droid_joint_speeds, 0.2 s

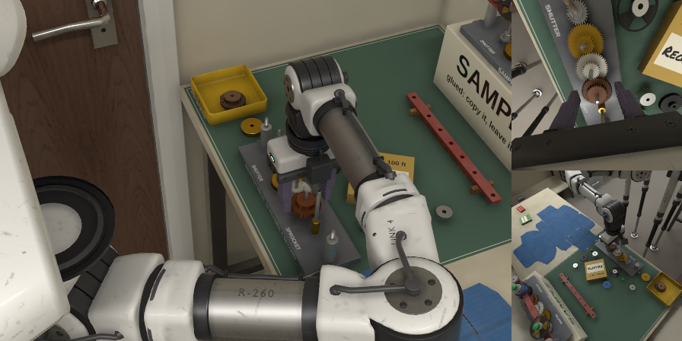R joints 39 98 -88 123 97 -88 -4, 611 156 54, 1 -1 -100, 100 -3 1, 55. Torso joints 577. Base. Camera 246 -487 908, 27 62 -74, 92 -39 1

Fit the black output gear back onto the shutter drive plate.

[0.05, 0.24, 0.37, -0.13, 0.41, -0.19, -0.13, 0.46, -0.010, 0.000, 0.000, 0.00]
